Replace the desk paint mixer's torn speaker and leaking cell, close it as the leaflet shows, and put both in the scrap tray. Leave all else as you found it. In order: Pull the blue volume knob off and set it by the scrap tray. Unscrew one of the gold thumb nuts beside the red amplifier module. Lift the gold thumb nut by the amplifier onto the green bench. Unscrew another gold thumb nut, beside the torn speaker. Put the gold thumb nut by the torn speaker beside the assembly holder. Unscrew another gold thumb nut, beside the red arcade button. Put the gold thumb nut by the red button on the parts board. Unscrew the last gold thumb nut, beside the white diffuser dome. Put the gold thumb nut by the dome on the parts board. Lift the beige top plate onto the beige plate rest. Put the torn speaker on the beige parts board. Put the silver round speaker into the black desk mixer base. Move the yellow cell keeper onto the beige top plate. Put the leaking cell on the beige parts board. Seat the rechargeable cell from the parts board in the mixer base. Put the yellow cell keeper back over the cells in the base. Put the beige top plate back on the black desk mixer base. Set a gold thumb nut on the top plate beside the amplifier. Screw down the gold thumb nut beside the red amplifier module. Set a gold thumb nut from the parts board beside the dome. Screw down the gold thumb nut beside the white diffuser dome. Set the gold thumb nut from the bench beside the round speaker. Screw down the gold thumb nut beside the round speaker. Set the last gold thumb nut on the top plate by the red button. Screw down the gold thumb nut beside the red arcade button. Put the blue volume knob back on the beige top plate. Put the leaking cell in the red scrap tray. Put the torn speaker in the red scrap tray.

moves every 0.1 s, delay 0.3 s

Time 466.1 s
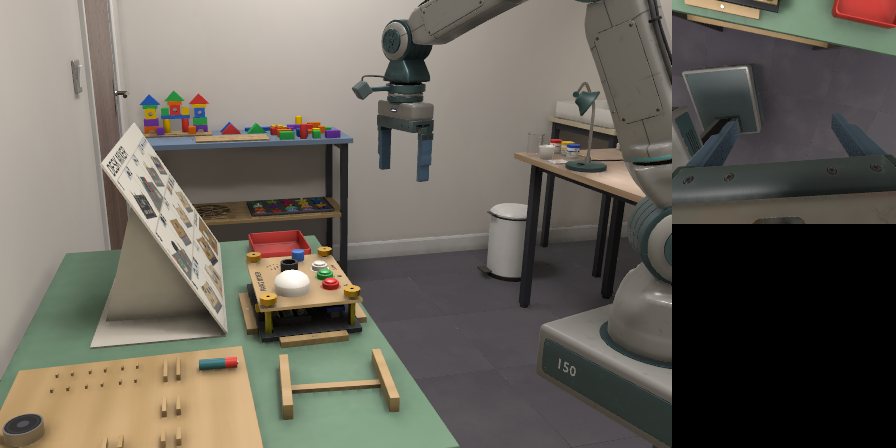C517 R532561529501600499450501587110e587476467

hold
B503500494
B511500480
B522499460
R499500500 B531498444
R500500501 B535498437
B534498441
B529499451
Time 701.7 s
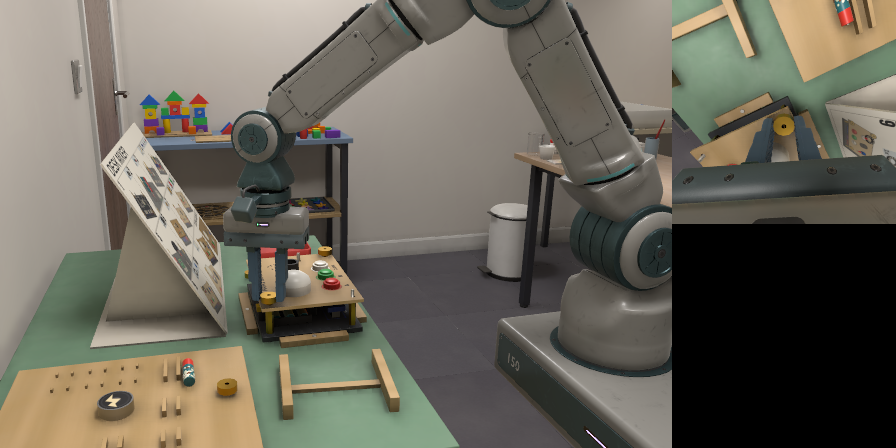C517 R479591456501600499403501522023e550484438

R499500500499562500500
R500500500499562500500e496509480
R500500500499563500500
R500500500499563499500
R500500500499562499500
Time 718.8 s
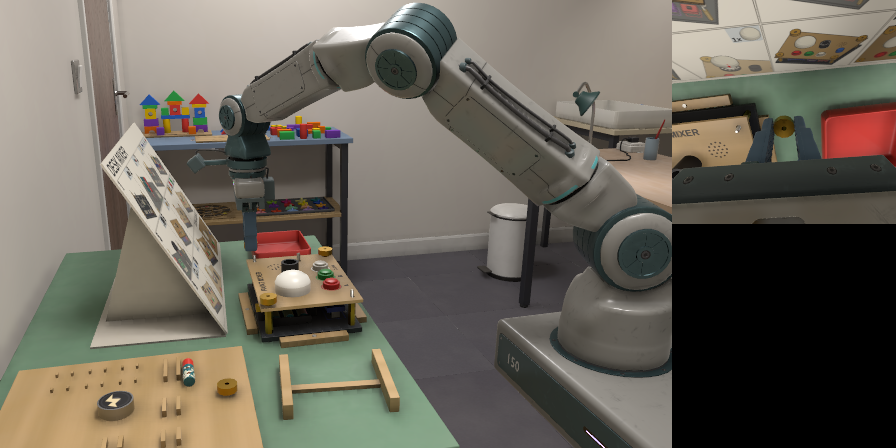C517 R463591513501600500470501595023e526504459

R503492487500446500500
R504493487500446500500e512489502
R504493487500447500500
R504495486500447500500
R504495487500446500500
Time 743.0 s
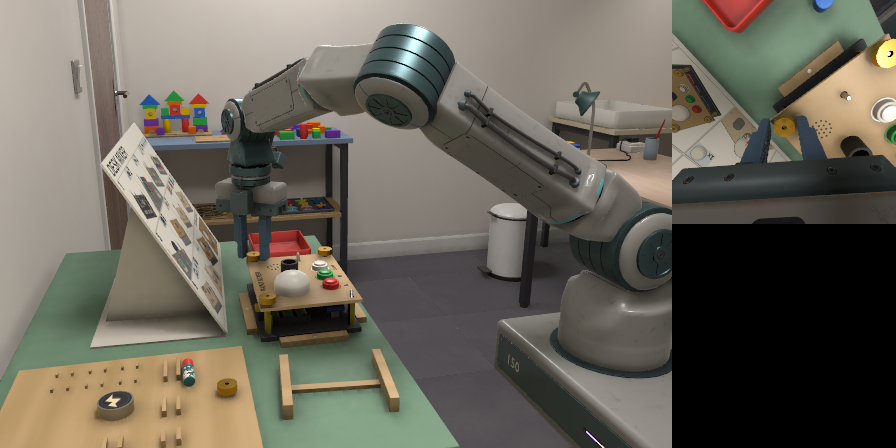C517 R467591500500600499597500478031e522511436

R500500501501437500500
R500500500500438500500
R500500500500438500500
R500499501500438500500e508491514
R500500500500437500500
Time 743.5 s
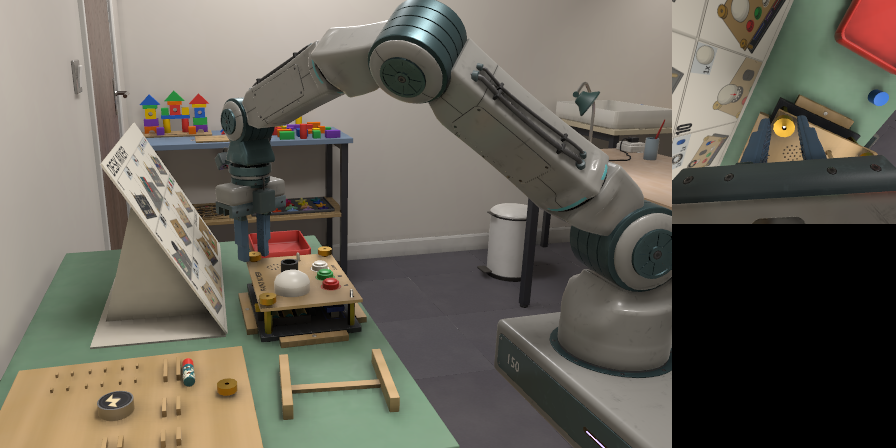C517 R467592500500600500562500578031e526504442

R500500500500437500500
R500499501501438500500
R500500500501438500500
R500500499500438500500e507494514
R500500500500438500500
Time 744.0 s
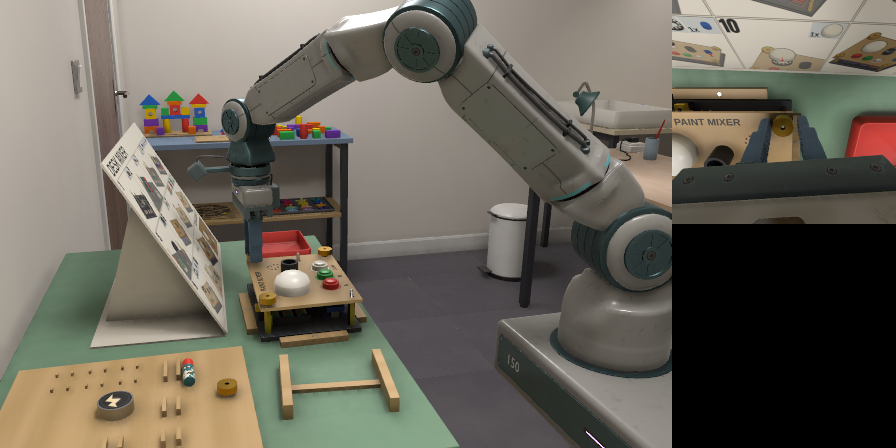C517 R467591500501600499456501590031e531499451

R500500500500446500469
R500500500500487500500
R500499500500533500500
R500500499500557500500e492506483
R500500500500562500500
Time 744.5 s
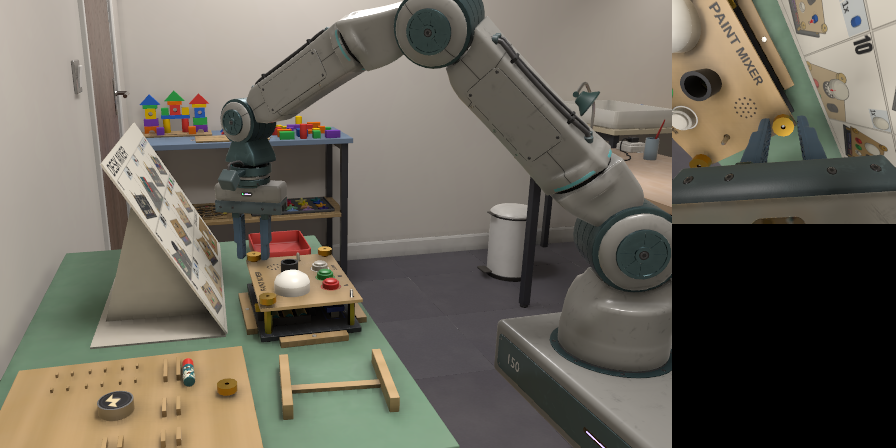C517 R467591500500600500401500515031e535496459

R500501500500562500500
R499500500500563500500
R499500500500563500500e490510483
R499500500500563500500
R499500501500562501500
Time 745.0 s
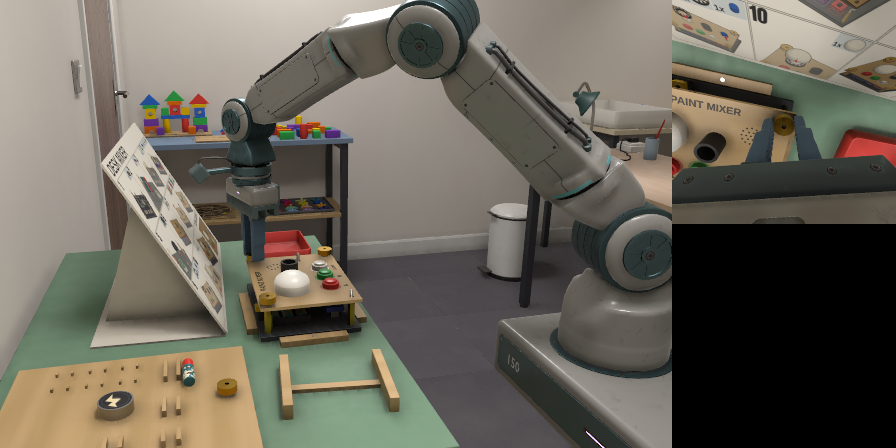C517 R467591500501600500457501590023e532498453

R499500501500562501500e491511484
R499500501500563500500
R499500501500563500500
R500500501500563500500e491514484
R500500501501562500500
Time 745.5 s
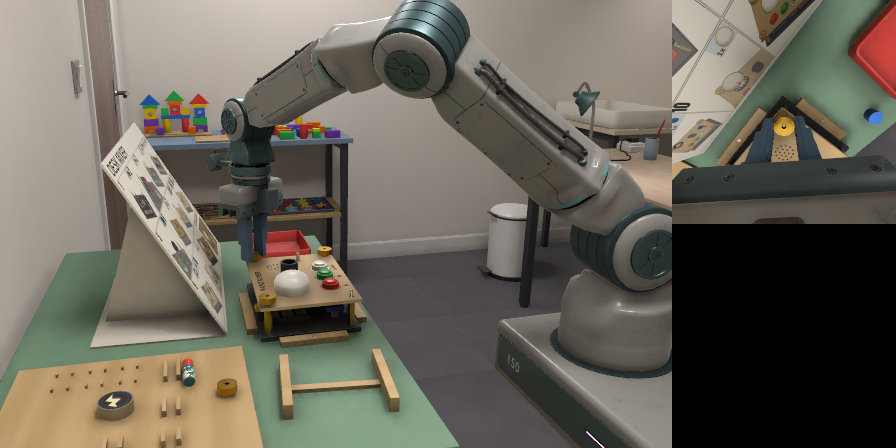C517 R467591500501600499553500585023e528503444

R500500501501562500500
R500500501500563500500e491516486
R500500501500563500500
R500500500501563500500
R500500500501562500500e492517488
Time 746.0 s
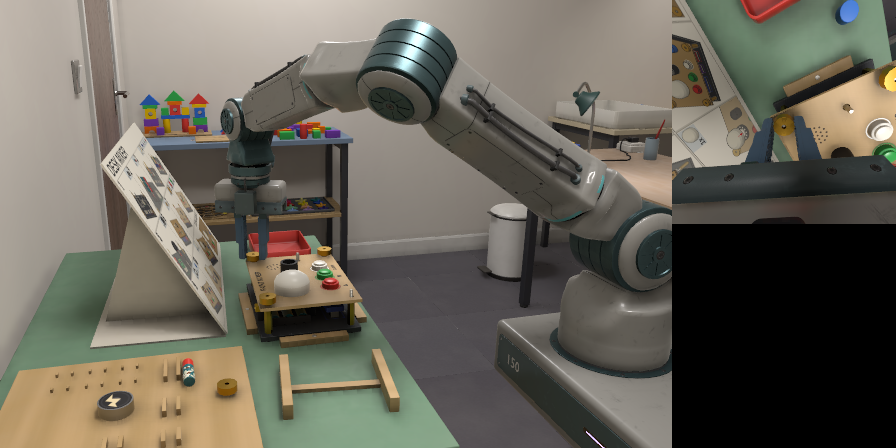C517 R467591500501600499597499478023e523510437

R500500500500562500500
R501500500500563500500
R501500500500561500500e493517491
R501500500500547500500
R499500500500478500500
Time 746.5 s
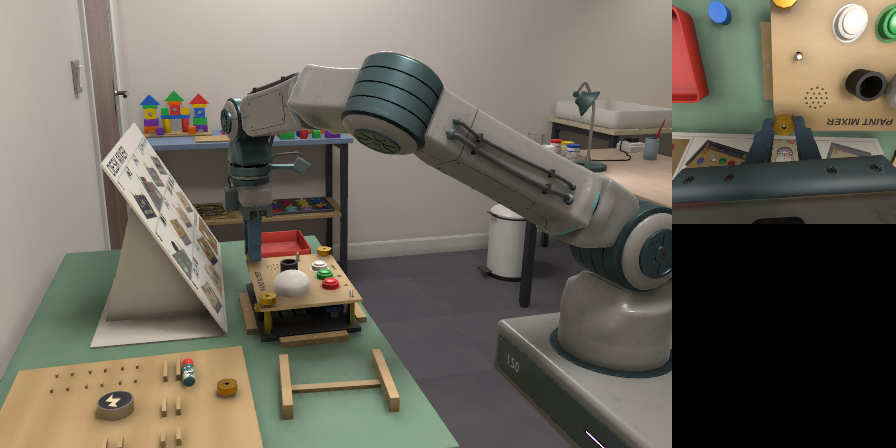C517 R467591500500600499522499403023e519518431

hold
hold
hold
hold
R500500500500500500513
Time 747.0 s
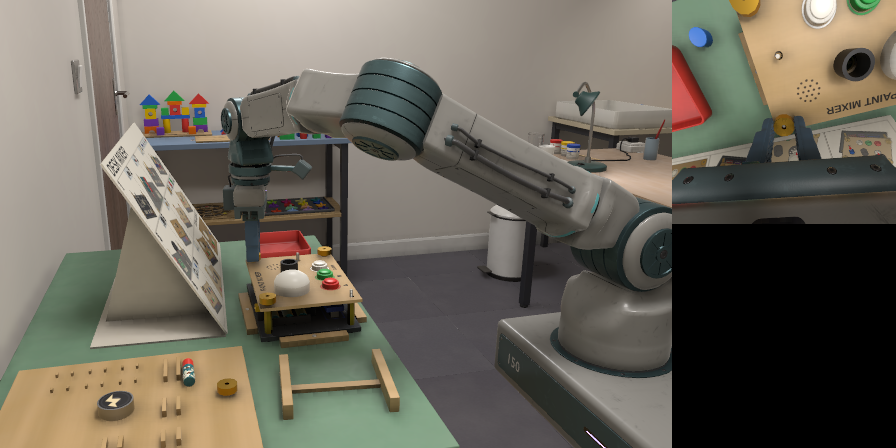C517 R467591500500600500509500400023e518520430

hold
hold
hold
R500495500500489500500
R500488499500468500500
R500482490500454500500
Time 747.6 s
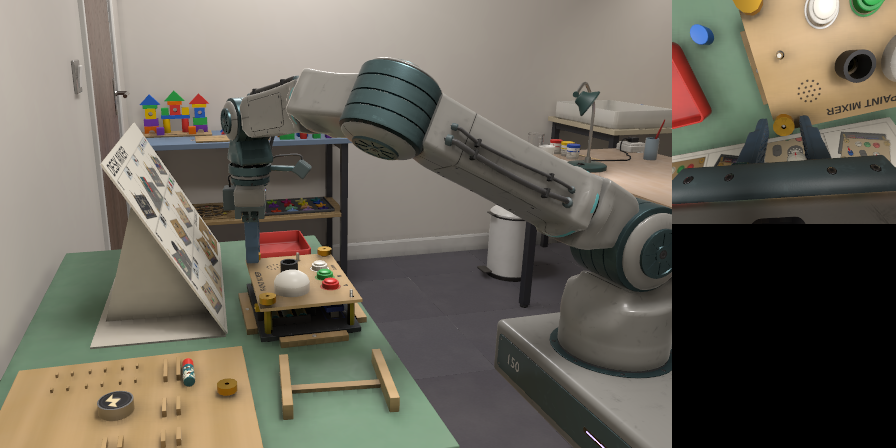C517 R467591500500600500509500400036e518520430

R501482475500451500500e517477489
R501487459500450500500e521478479
R501493449500446500500e525477476
R502498446500443500500e527477477
R502501444500442500500e527478480
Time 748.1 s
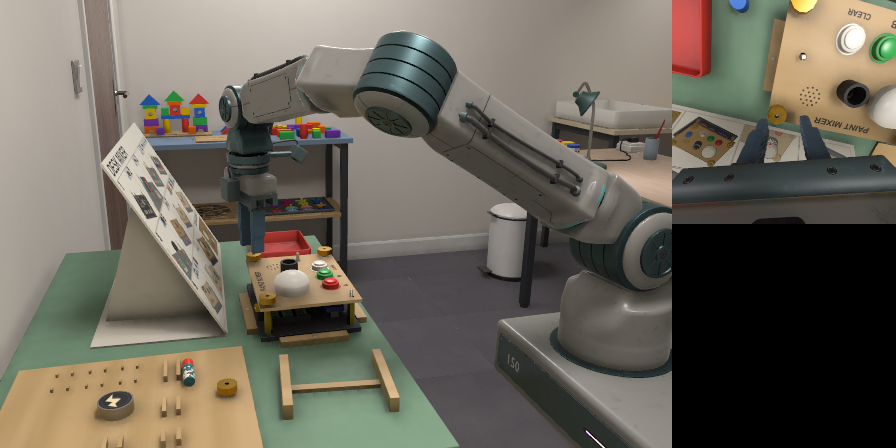C517 R467585496500600500560500420036e523512430

R502503443500442500500e525481484
R501505444500442500500
R501506444500442500500
R501508444500442499500
R502509444500442500500e515491492
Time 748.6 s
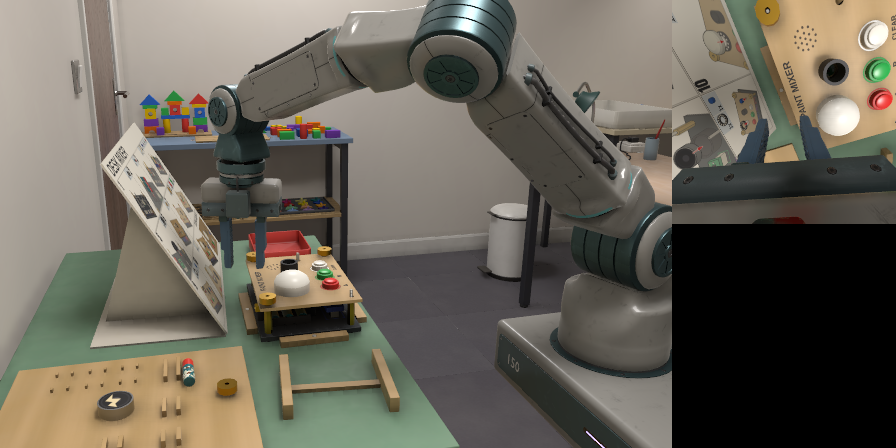C517 R468584468500600499600500509036e536501419

R502511445500442500500
R502513445500442500500
R501516447500442500500
R500519453500447500500
R500520464500456500500e497505495
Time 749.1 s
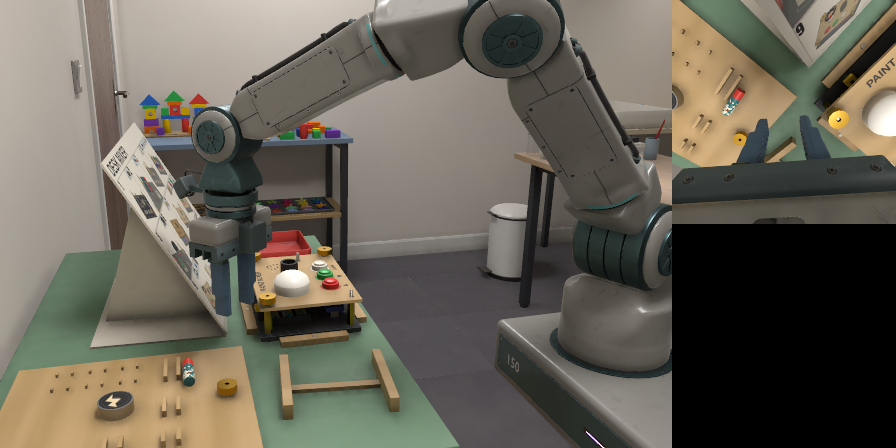C517 R469589439500600500542500591036e546495414

R501517479500470500500e496505496
R501509491500486500500e498502498
Re499500500
hold
hold
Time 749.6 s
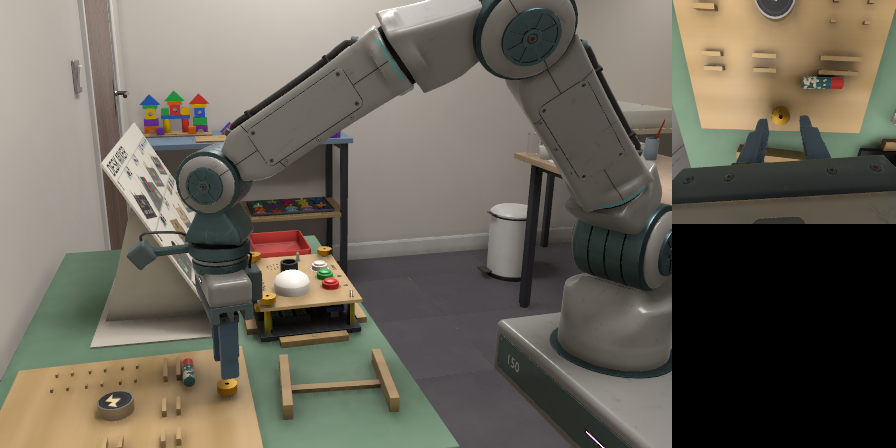C517 R470598418501600500460500592036e546496412

R500506501500489500500
R499511501500479500500
R499514501500484500500
R500512500500494500500
R501507500
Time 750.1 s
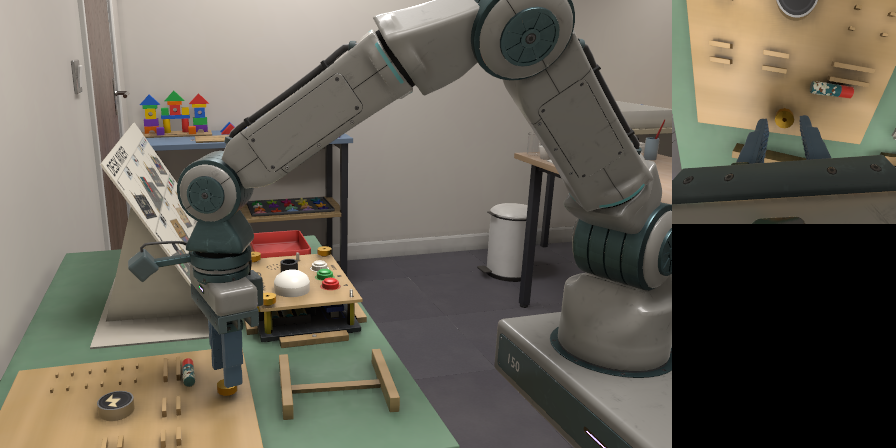C517 R470600417501600500448500585036e546496413

R500502500500500500464
hold
hold
R500500500
hold
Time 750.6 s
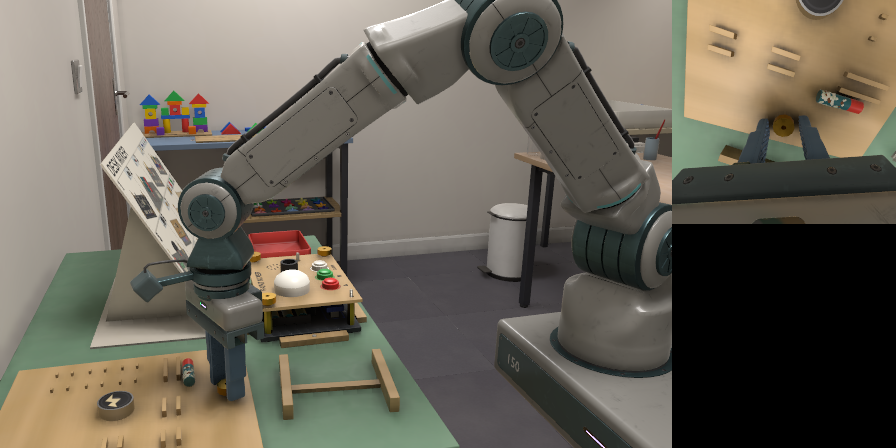C517 R470604417501600500440500580024e543497414

hold
R500491500
R501482501500498500500
R507476508500487501500
R515477517500474500500
R525477529500460500500e523474528
R533480537500451500500e528472534
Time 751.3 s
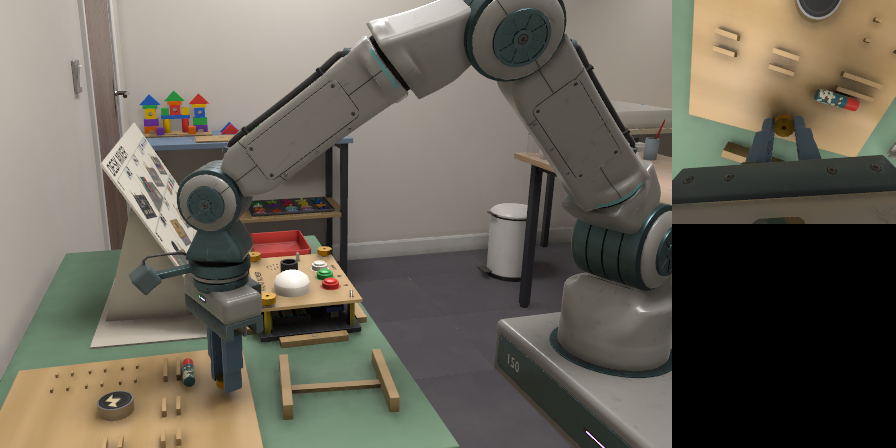C517 R470601418501600500439500579023e545495414

R539482542500446500500e531472538
R540484544501445499500e532475538
R540487544501444499500e533478535
R540489543501445500500e534482532
R540489543500445500500e535485528
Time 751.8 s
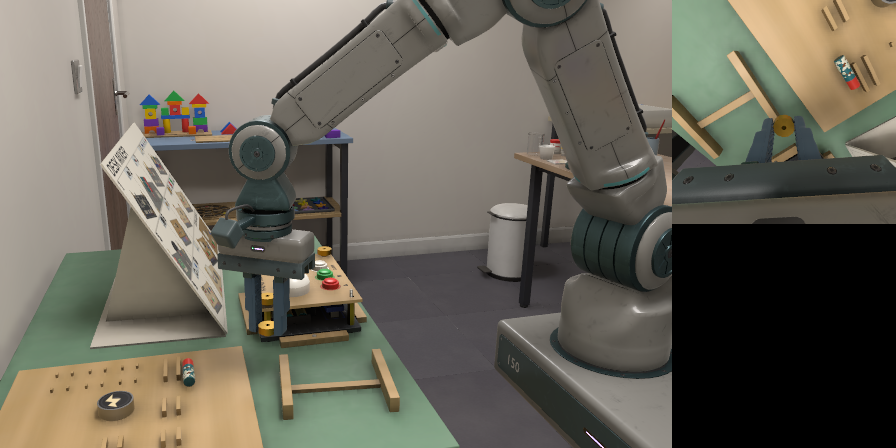C517 R483590433500600500402500520023e557482430

R538490541500448500500
R531494534501457499500
R523498525501467499500
R512500513501481499500
R505500505500493500500
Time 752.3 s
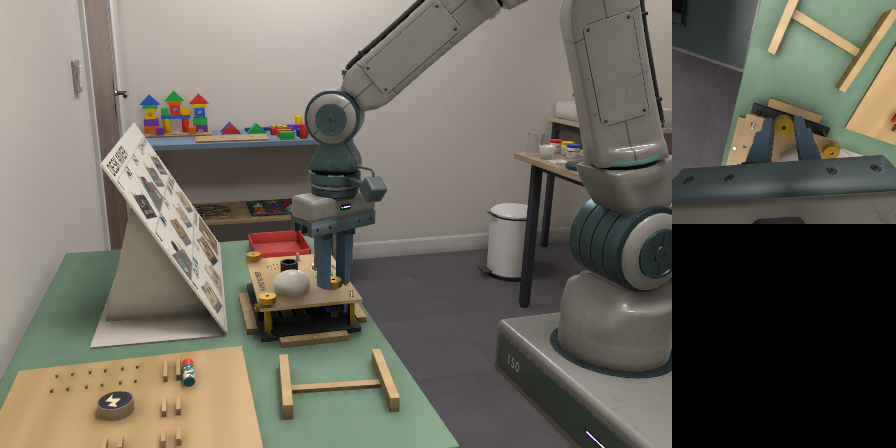C517 R504584455500600499429499430023e575473446

hold
hold
R499500500
R498501501
R498503501
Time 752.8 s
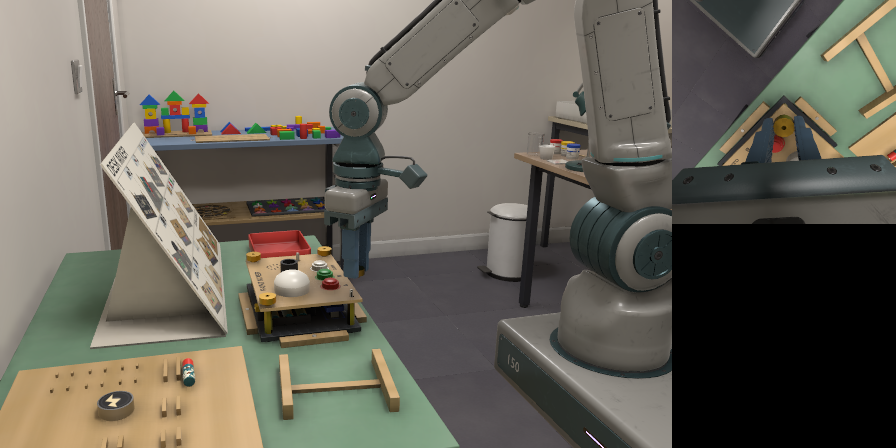C517 R510583462500600500454500411023e580472449

R497504502
R497504502
R497504502
R498505502
R499505501
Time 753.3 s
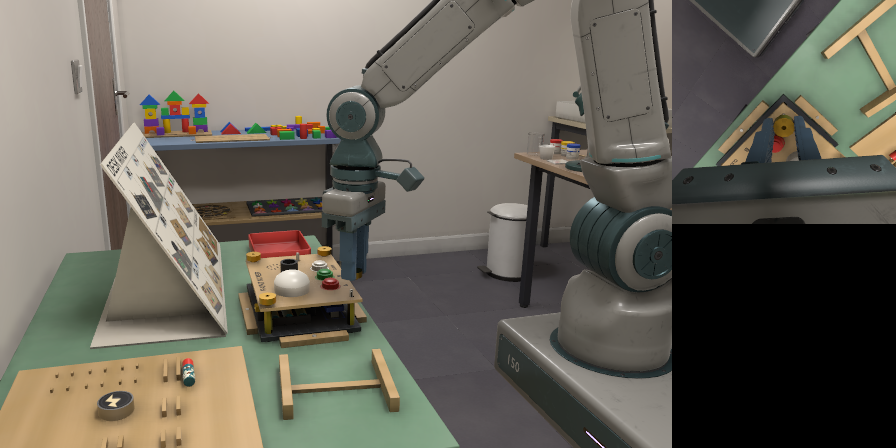C517 R509584463500600500454500411023e578472449

R499504500
R499504500
R500505500
R500505500
R500503500
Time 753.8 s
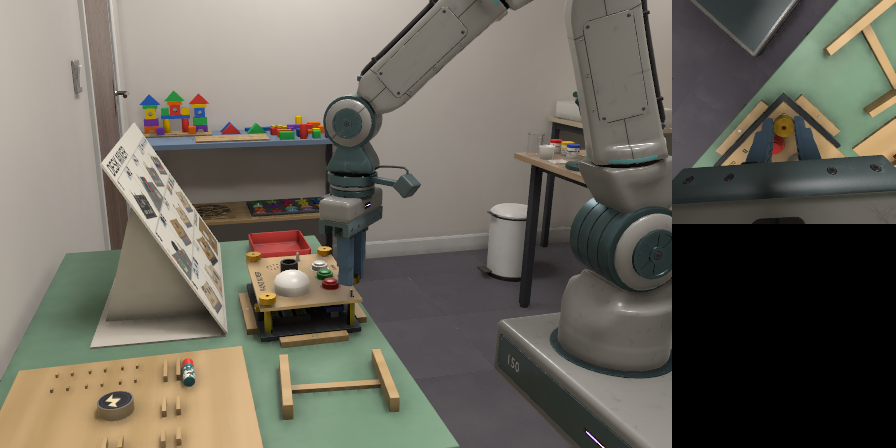C517 R508587463500600500454500411023e575473448

R500503500
R501503500
R500504500
R500504500
R500504500
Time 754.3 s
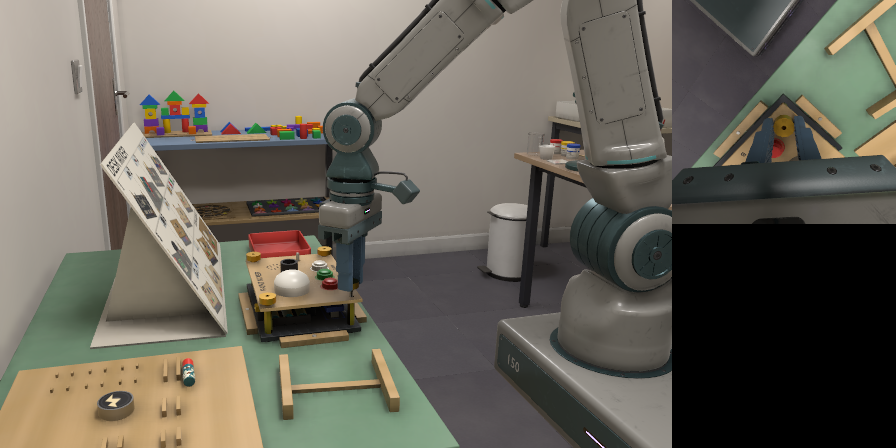C517 R508589463500600500454500411023e574473448

R500504500
hold
hold
R499501500500525500500
R499501500500550500500
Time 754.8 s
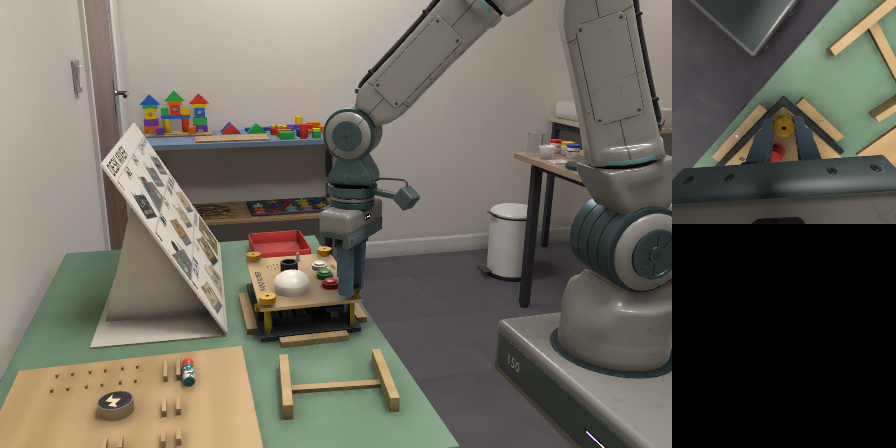C517 R508591463500600500454500411023e573474448

R499501500500562500500
R499501500500563500500
R499501500500563500500
R499501500500563500500e497501490
R499501500499563500500
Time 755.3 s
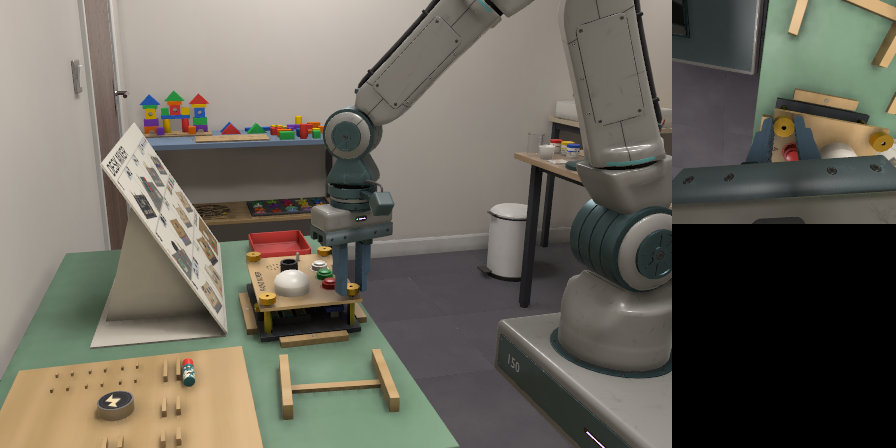C517 R508591463500600500409500459023e572474447

R499501500499563500500
R499501500500563500500
R499501500500563500500
R499501500500563500500e496503486
R499501500500563500500
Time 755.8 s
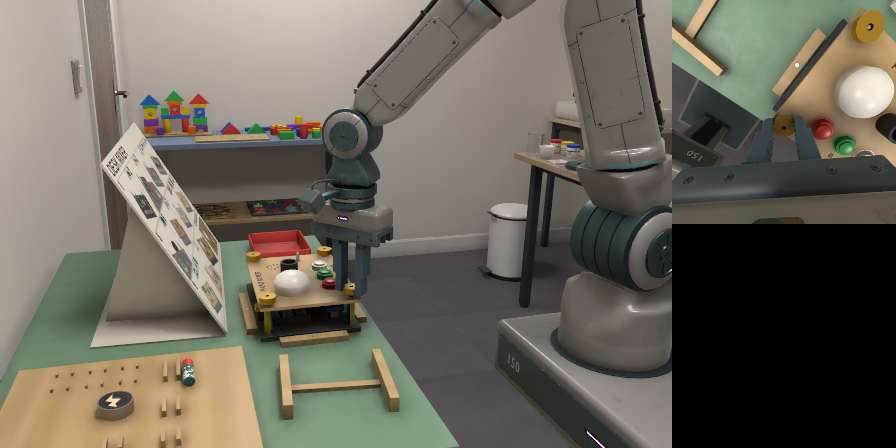C517 R508591463501600500423501564023e571474443

R499501500500563500500
R499501500499563500500
R499501500500563500500e494505481
R499501500500563500500
R500501500500563500500e492508475
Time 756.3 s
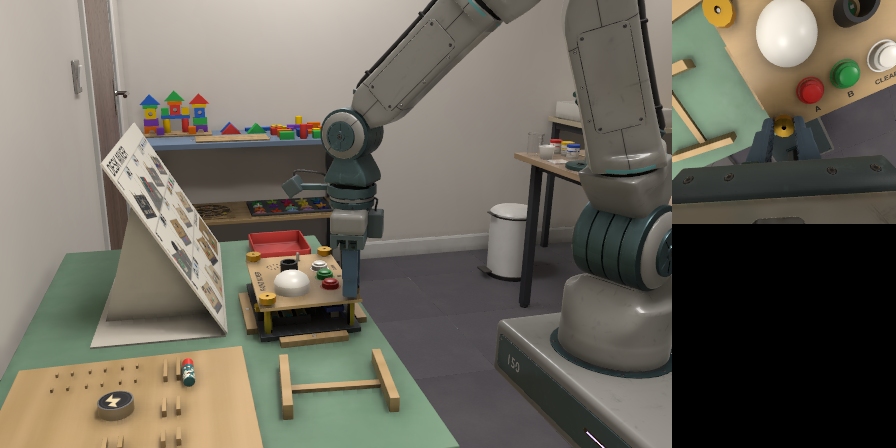C517 R508591463501600500524500597023e570476437

R500501500500563500500
R500501500500563500500
R500501500500563500500e489515468
R500501500500563500500
R500501500500563500500
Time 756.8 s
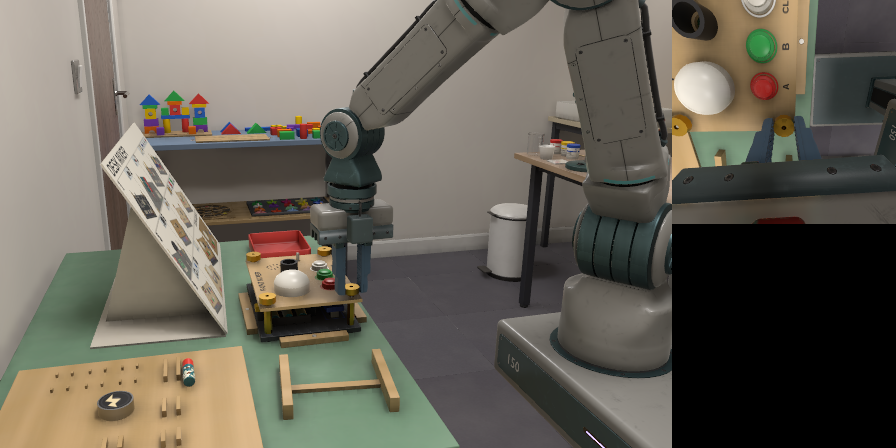C517 R508591463501600499598499521023e567479426

R500501500500562500500
R500501500500562500500
R500501500500563500500e483531465
R500501500500563500500
R500501500500562499500
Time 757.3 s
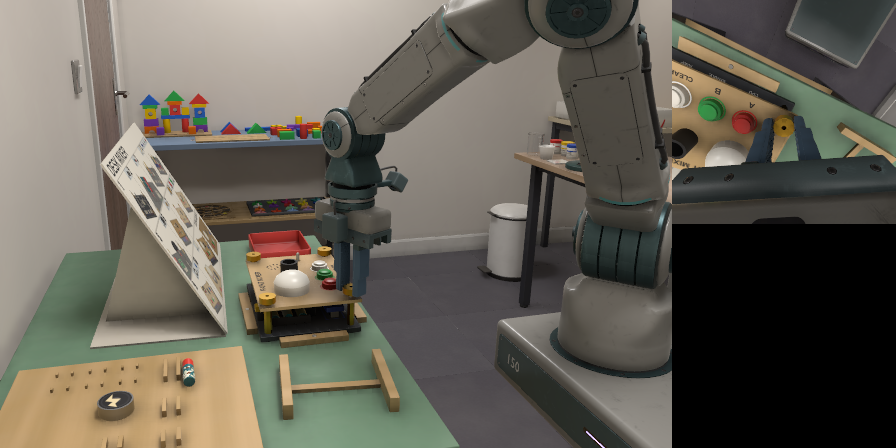C517 R508591463500600499562499422023e561488409

R500501500500558499500
R500501500500537500500
R500501500500515500500
hold
hold
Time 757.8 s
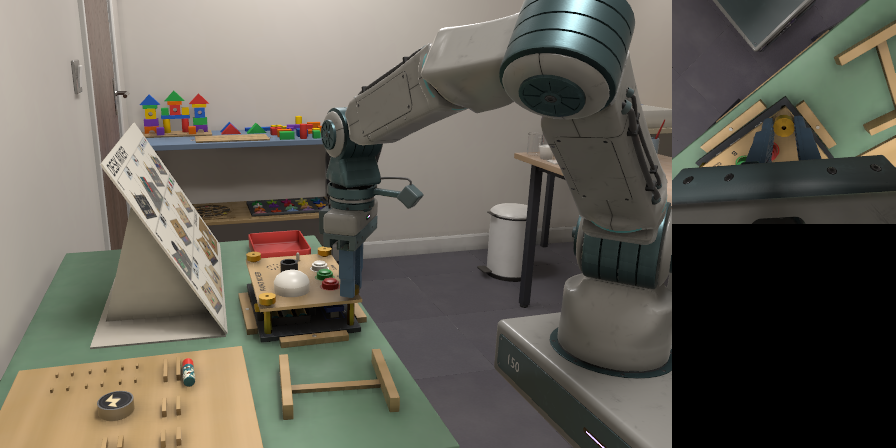C517 R508591463500600500461500408023e553503394

R500501500500474500510
R500501500500449500508
R500501500500437500500
R500500501500437500500e514471527
R500499500500438500500
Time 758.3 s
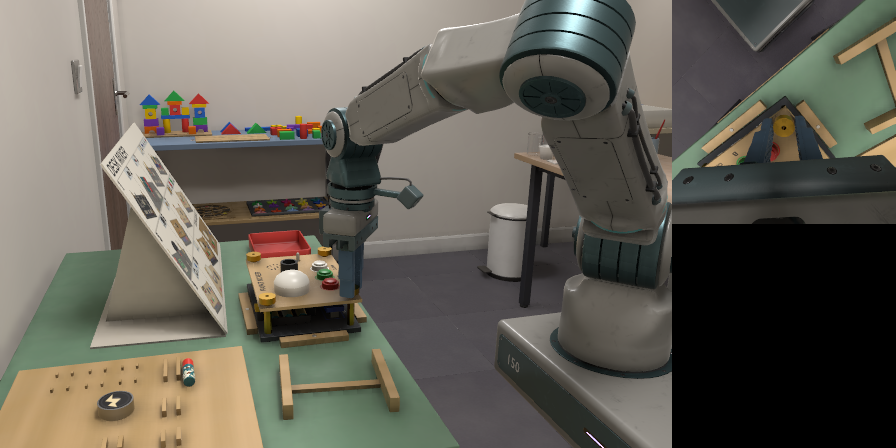C517 R508591463500600500477500403033e553503394

R500499500500438500500
R500499500500437500500
R500500500500437500500
R500500501500438500500
R500500500500438500500e511485530
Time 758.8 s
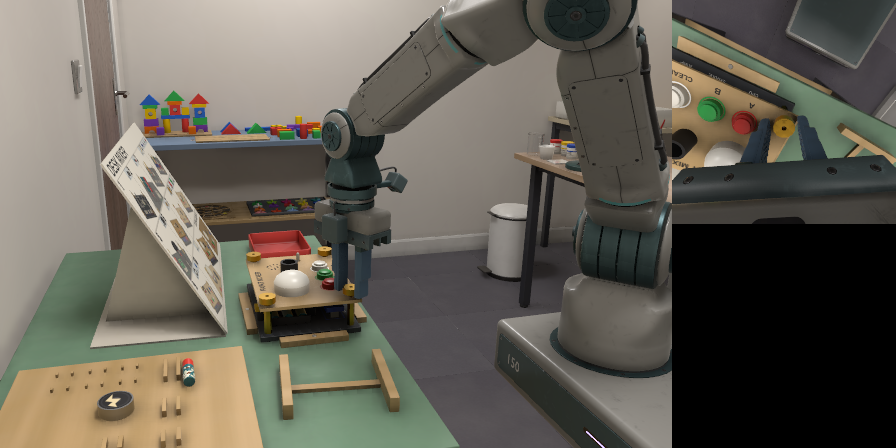C517 R508591463500600499578499438031e561488409

R500499500500438500500
R500499500500438500500
R500499500500438501500
R500500500500438500500
R500500500500438500500e503496516
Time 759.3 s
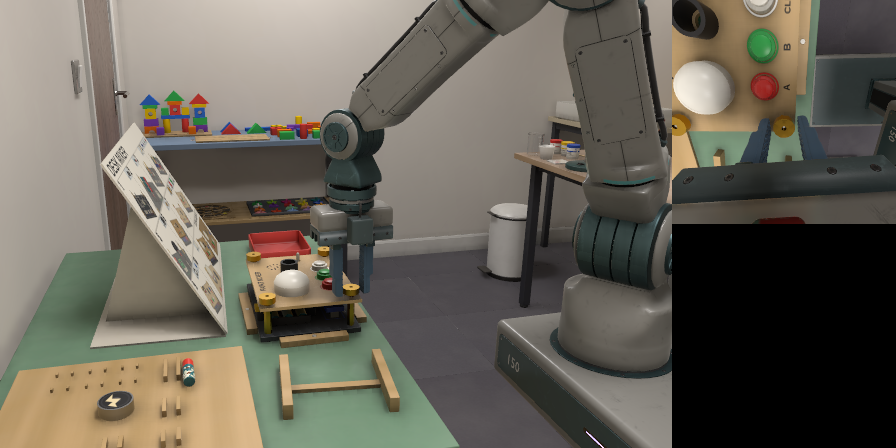C517 R508591463501600500590499544031e567479426

R499500500500437500500
R500500500500437500500
R500499501500438500500
R500499500500438500500
R500500500500438500500
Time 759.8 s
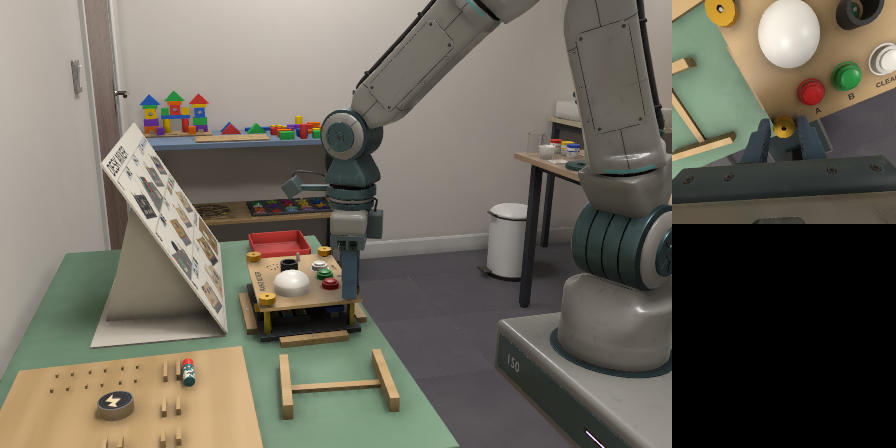C517 R508591463501600500499500600031e570476437

R500500500501437501500
R500500500500437501500
R501499500500438500500
R500500500500446500469
R500500500500487500500e500500497
